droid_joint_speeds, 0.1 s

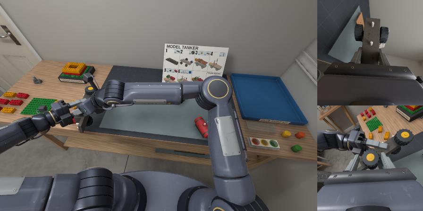R joints -22 72 65 83 98 -36 38, 348 370 1046, 8 81 -58, 93 -27 -25, 65. L joints 112 35 66 111 42 51 142, 397 408 990, 78 -57 -26, 21 -15 97, 46. Torso joints 495. Base. Camera 47 12 1501, 61 7 -79, 12 -99 0

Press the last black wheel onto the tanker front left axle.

[0.03, -0.03, 0.11, -0.05, 0.15, -0.11, -0.19, 0.41, 0.00, 0.00, 0.00, 0.00, 0.00, 0.00, 0.00, 0.67, 0.000, 0.000, 0.000, 0.00]
